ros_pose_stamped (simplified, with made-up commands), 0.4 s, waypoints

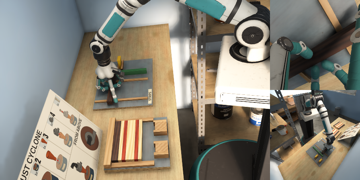R 670 -14 40, 0 0 -100, 97 24 0, 26, tips 0 -21 133, 107 -35 134, 12 17 133, -12 17 133, -104 -34 136. Base. Camera 116 982 985, 30 -69 -66, -95 -28 -14
pose: {position: {x: 0.6701, y: -0.0143, z: 0.0395}, orientation: {x: -0.615, y: -0.788, z: 0.002, w: 0.001}}
gripper: {position: 0.0258}
thumb: {thumb_x: 0.0000, thumb_y: -0.0208, thumb_z: 0.1330}
index: {index_x: 0.1070, index_y: -0.0350, index_z: 0.1345}
middle: {middle_x: 0.0120, middle_y: 0.0172, middle_z: 0.1329}
ring: {ring_x: -0.0118, ring_y: 0.0171, ring_z: 0.1331}
little: {little_x: -0.1041, little_y: -0.0339, little_z: 0.1361}
base: {forward: 0.0000, left: 0.0000, turn_left: 0.000}

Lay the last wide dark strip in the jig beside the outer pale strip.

pose: {position: {x: 0.6446, y: 0.0122, z: 0.0827}, orientation: {x: -0.613, y: -0.790, z: -0.005, w: -0.003}}
gripper: {position: 0.0107}
thumb: {thumb_x: 0.0000, thumb_y: -0.0188, thumb_z: 0.1317}
index: {index_x: 0.1062, index_y: -0.0351, index_z: 0.1343}
middle: {middle_x: 0.0111, middle_y: 0.0142, middle_z: 0.1310}
ring: {ring_x: -0.0108, ring_y: 0.0142, ring_z: 0.1311}
little: {little_x: -0.1021, little_y: -0.0329, little_z: 0.1381}
base: {forward: -0.0004, left: 0.0002, turn_left: 0.000}
